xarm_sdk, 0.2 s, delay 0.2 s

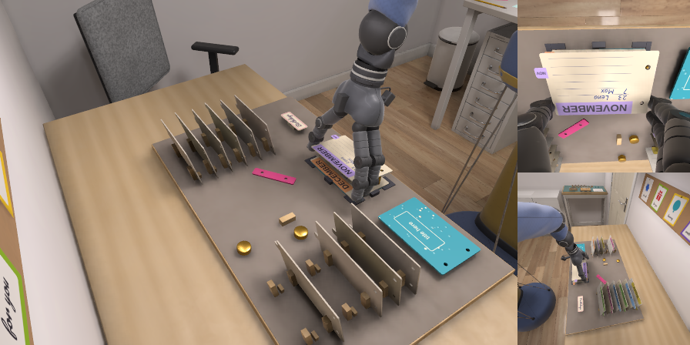R 744 -113 59, 26 3 -97, 7 100 5, 146, tips 0 -88 176, 15 75 179, -15 87 178. Base. Camera 1160 328 571, -35 -66 -67, -87 50 -3
arm.set_servo_cartesian([744.2, -112.6, 58.7, 177.3, 14.7, 175.4])
arm.set_gripper_position(818)
arm.move_thumb(0.0, -87.8, 175.8)
arm.move_index(15.2, 75.0, 179.0)
arm.move_middle(-15.2, 87.3, 178.4)
base.move(0.0, 0.0, 0.0)

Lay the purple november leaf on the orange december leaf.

arm.set_servo_cartesian([743.7, -112.2, 46.9, 177.3, 14.6, 175.5])
arm.set_gripper_position(731)
arm.move_thumb(0.0, -85.0, 176.6)
arm.move_index(15.2, 69.6, 180.2)
arm.move_middle(-15.2, 87.2, 178.7)
